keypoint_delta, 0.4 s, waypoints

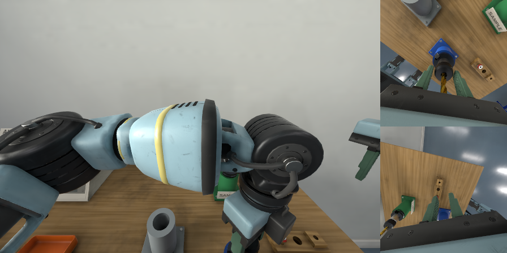R 397 206 210, 1 100 0, 43 -1 -90, 26. L 111 292 146, 0 100 0, 86 0 51, 49. Head 0 22. Camera 479, 0 37 93, 100 0 0

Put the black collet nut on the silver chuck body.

R500500500 L500500500450500532550500466 E500500
